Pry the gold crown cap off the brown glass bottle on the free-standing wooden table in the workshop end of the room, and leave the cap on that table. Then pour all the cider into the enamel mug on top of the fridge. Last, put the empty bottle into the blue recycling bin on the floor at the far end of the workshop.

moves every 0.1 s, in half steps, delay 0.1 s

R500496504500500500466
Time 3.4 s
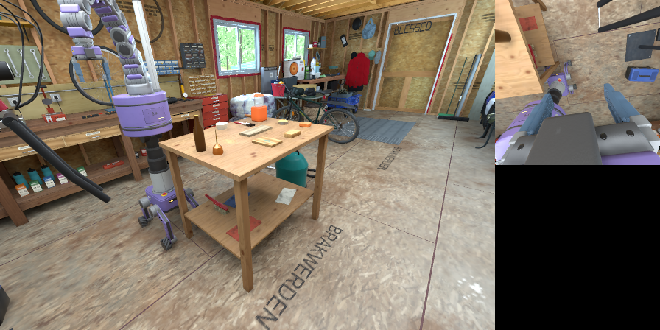C525 R331503500500600499434500425094e323410551

R509502507
R523508512
R546518522500498500500
R572528533
R586534540500498500500
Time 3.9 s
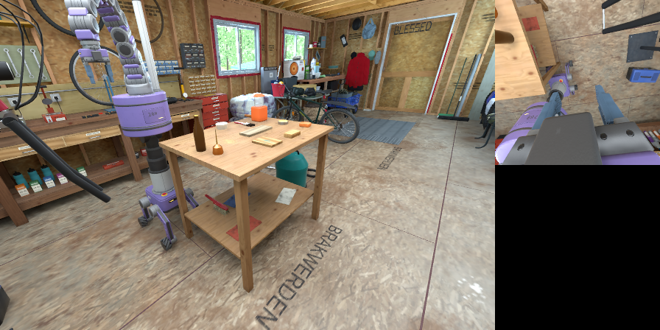C525 R341508504500600500434500424060e330411552

R592536539
R592536541500498500500
R592536541500496500500
R592536539
R592538541500498498500
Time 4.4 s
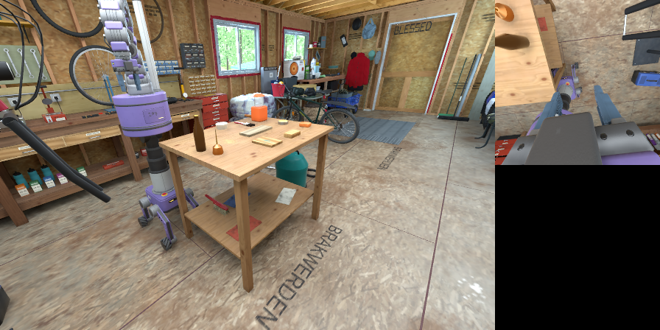C525 R367518514499600500436499423060e350416555

R590538541500498498500
R592536539
R594534537500498498500
R594534537500496498500
R592536537
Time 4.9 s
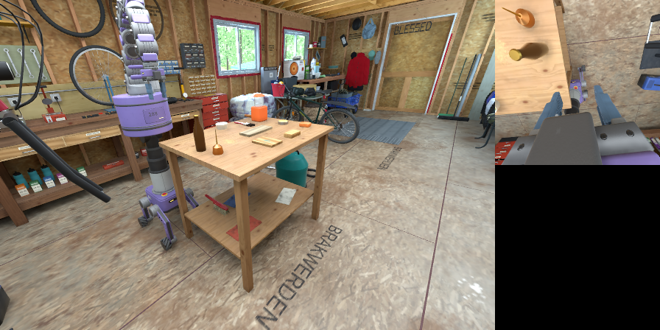C525 R393530524499600500438499422060e371424559

R592538539500498498500
R590538539500498498500
R590538539500496498500
R590536537
R590534535500498498500
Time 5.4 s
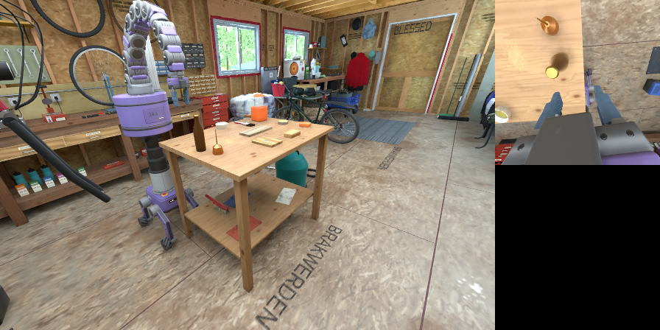C525 R418541535500600500440499420060e391435565

R573530531
R550518521500498498500
R527506511
hold
hold
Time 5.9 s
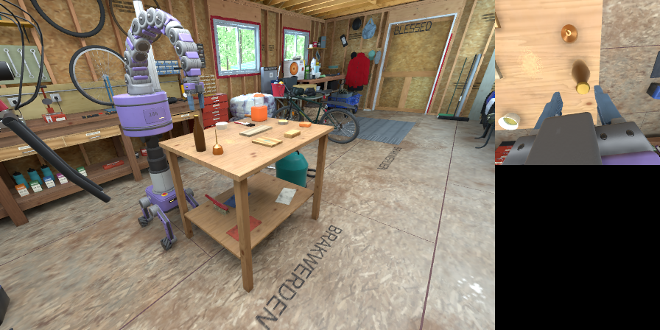C525 R431546540500600499441499419060e400441568

R496498498
hold
hold
R494496499
hold
R494496499
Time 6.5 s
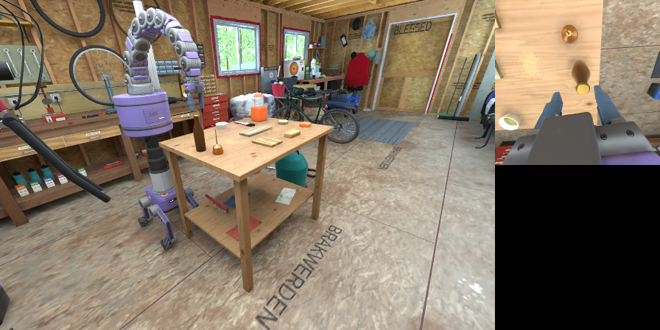C525 R431546539500600500441500419060e399441568

hold
hold
R494512499
R489526495
R485538493
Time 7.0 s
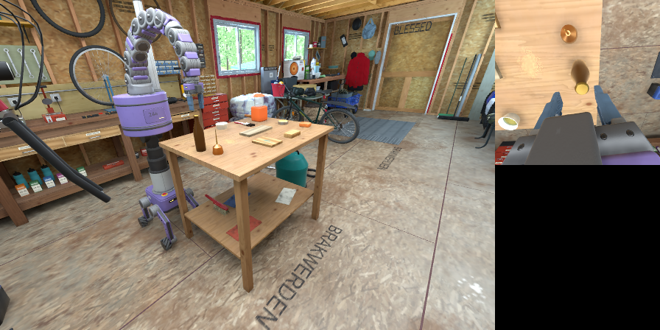C525 R430548539500600500441500419060e399443566

R487540493500500500485
R491532495
R496520496
hold
R498498500
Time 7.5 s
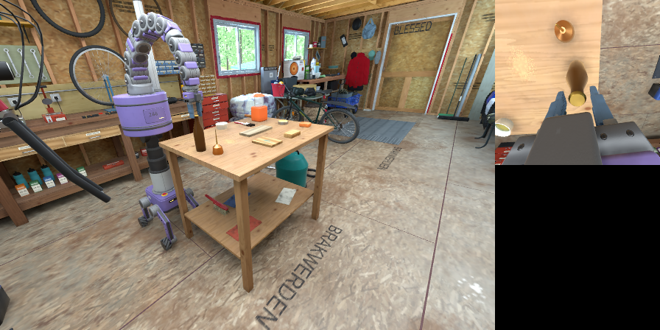C525 R428557538500600500441500419045e400448564

R498496500500500500460
R498498500500500500460
R498498500500500500464
hold
hold
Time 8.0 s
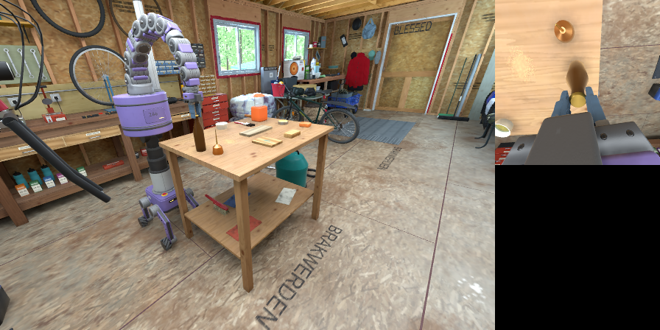C525 R428557538499600500441500419030e401448564

R496496500496500502500
R496494500492500505500
R498492500490500505500
R498494500492500505500
R498494498493500507500
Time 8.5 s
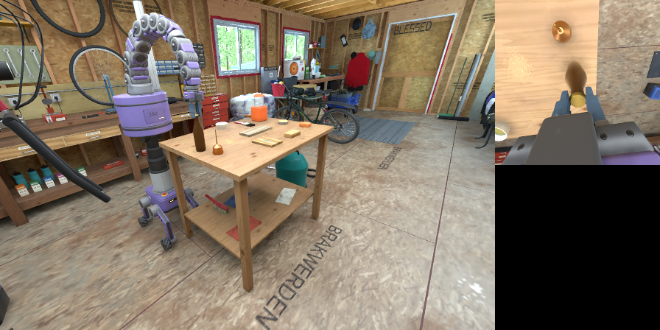C525 R428556538496600495441494420030e403448568

R496494500493500507500
R496496500492500505500
R498496500492500505500
R498496498494500505500
R496496498496500502500
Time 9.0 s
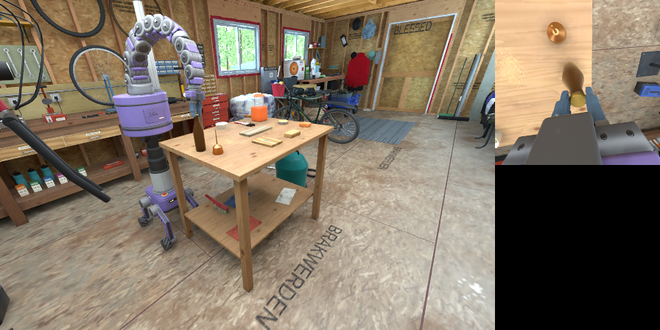C525 R428556538491599488441485420030e405449573

hold
hold
R498498500
hold
hold
R496492500502500498500
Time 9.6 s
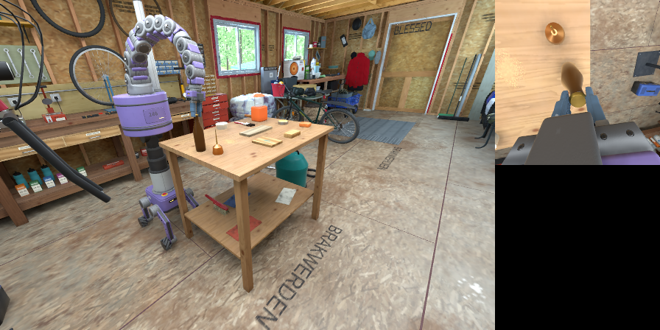C525 R428556538490599487442483421030e406449574

R496484502506500495500
R499474512509500493500
R501470530513500491500
R506478560513500491500
R508494584511500491500
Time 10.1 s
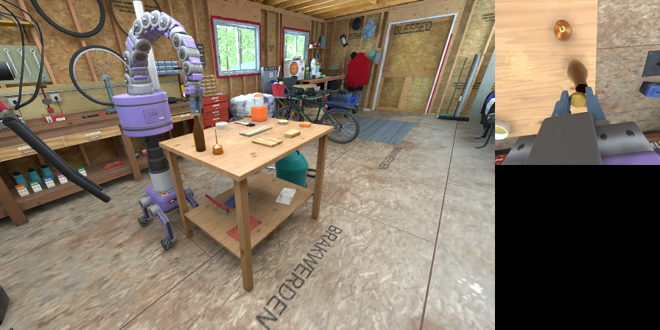C525 R429551545497600495441495420030e402443574

R507516596508500495500
R507532594506500497500
R508546584
R503558570
R502574544
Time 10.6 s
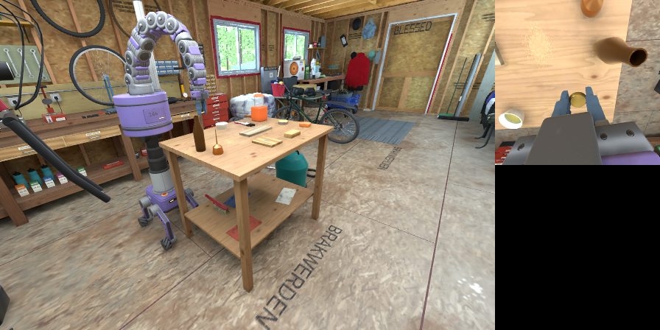C525 R432561568499600499441499419030e408447587

R500588522
R499598506
R496600500
R496600498
R496596498
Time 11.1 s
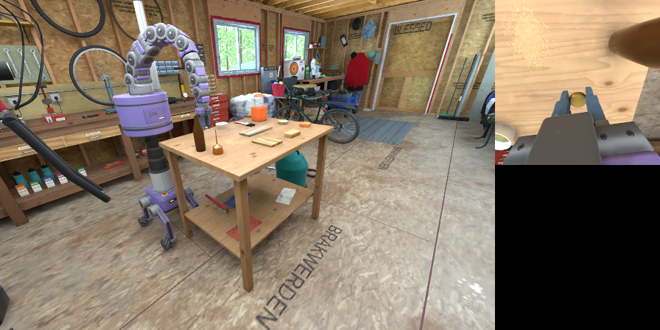C525 R432589572499600500441499419030e416470584

R496586498
R496572498
R496548498
R496530498
R498516498
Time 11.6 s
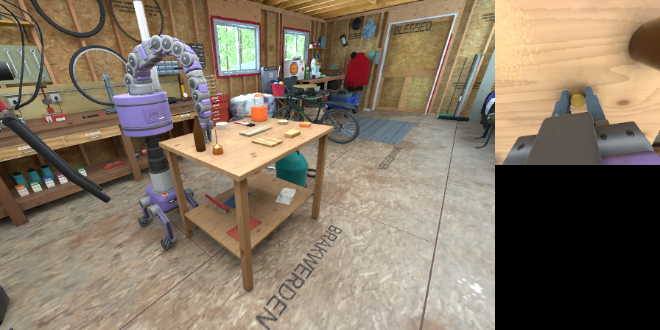C525 R432606571499600500441500419030e418486581

R500510498500500498515
hold
hold
R495512492
hold
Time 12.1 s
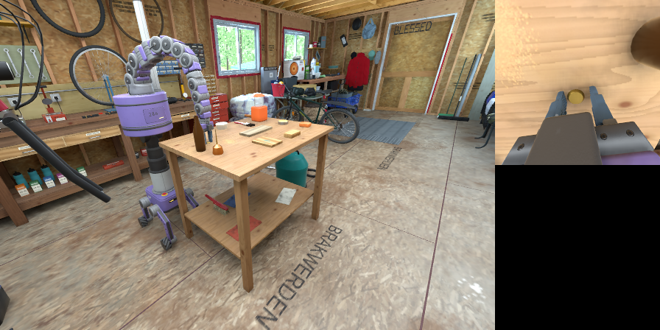C525 R432606572501600500441500419045e418486581

hold
R498496496498502500540
R497482494498502498540
R497462488491506493540
R493450487487510487538
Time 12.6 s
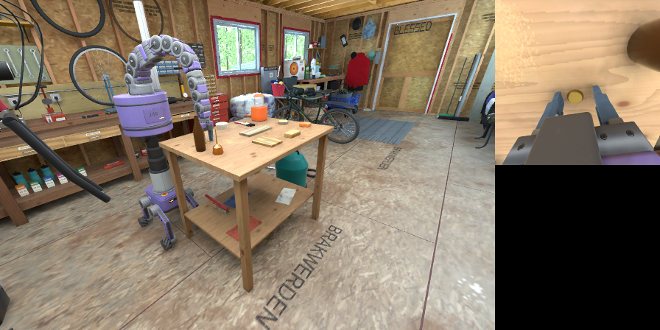C525 R432603570503600497439499421065e417482582

R490452483482514482500
R492456477478516478500
R490460475476516476500
R488460477476516478500
R492460475476516476500
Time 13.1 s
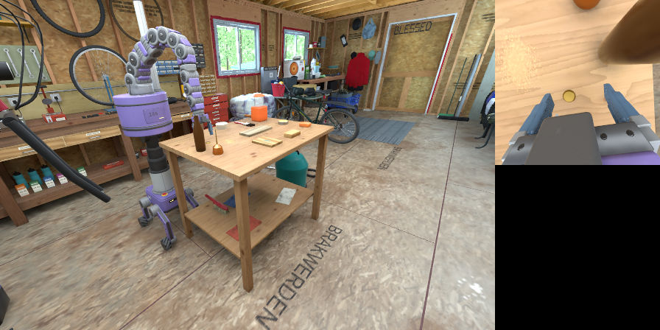C525 R430593565519596479429499430094e412474585

R489464473476516476500
R485472469474514478500
R482480464472512479500
R480486462470510477500
R476490462470510477500
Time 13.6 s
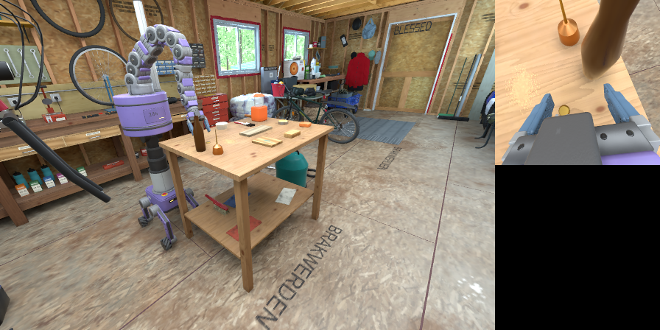C525 R427585556535580452420499440094e407476588

R478492460470510479500
R480492462470508481500
R483492473476506484500
R486494483485504489500
R491496491
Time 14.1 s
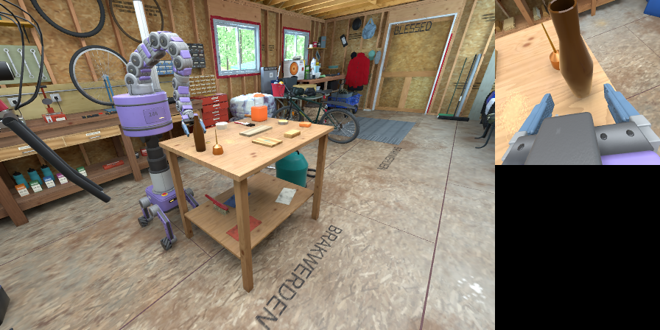C525 R422584548542561433416500446094e406488588

Re485508473
Re490506475
Re494506484
Re497506490
Re495504490
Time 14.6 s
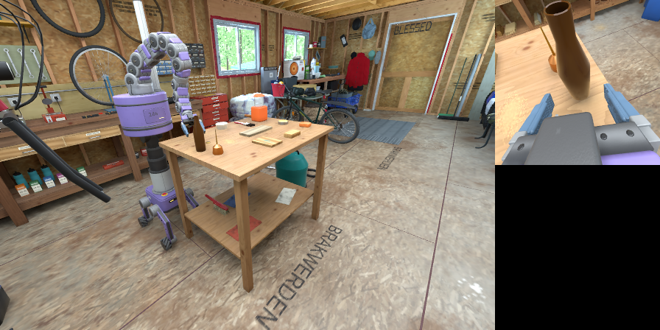C525 R422583548543560433416499446094e405488586

Re495504490
R498498498
R503500490498500498500
R510504481496500496500
R517508470493500495500
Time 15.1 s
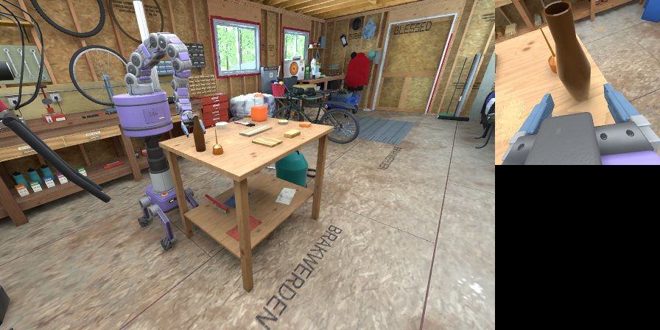C525 R423584545543559432416499446094e406490585

R522512462491500493500
R522512458491500493500
R522512458491500493500
R519508466491500495500
R512504477494500497500
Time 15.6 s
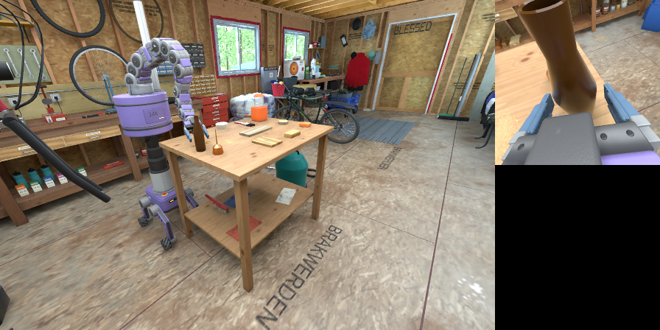C525 R430588535546551427416500446094e408498580

R505500487
hold
hold
R498496500500500498460
R498498500500500498460
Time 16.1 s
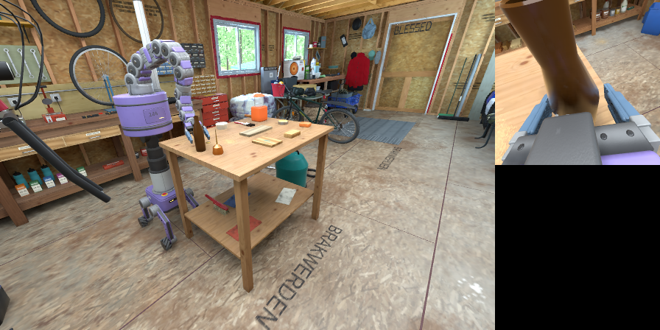C525 R431589533547549427416500446091e408500579

R498498500500500500460
R498496500500500500460
R498496500500500500460
R498498500500500500460
R498498500500500500490
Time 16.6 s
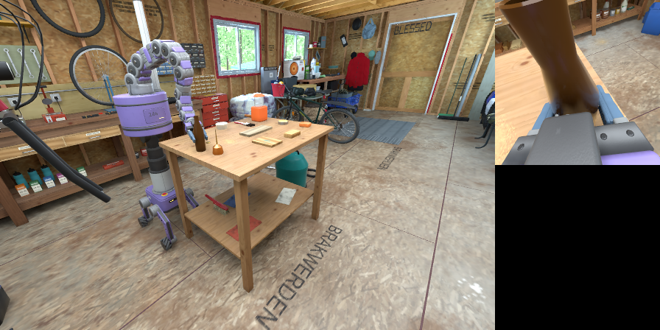C525 R431589533547549426416500447064e408500579

R498498500500500500490
R498498500500500500490
hold
hold
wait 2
R498490500
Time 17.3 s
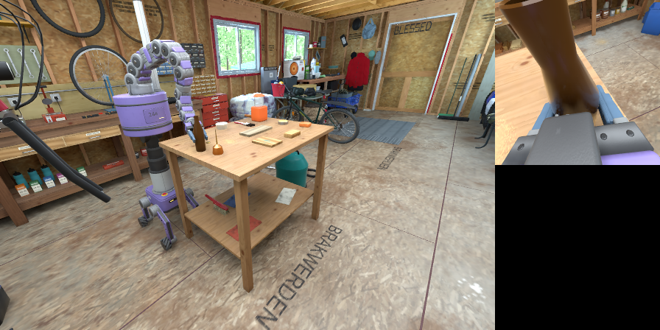C525 R431589533546549426415500447064e408500579

R498478500
R496454498504500502500
R496432500511500507500
R496416502519500510500
R496406502523498514500
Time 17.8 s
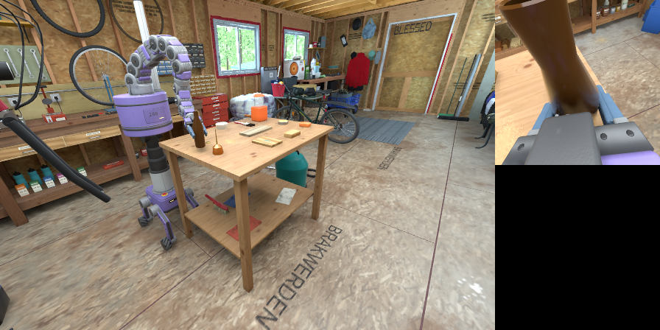C525 R431578534545555430416500446064e404481578

R492402501524496516500
R490402497524494516500e481374552
R483412492521488514500e471394531
R474414484518480516500e440398480
R470422481513474513500
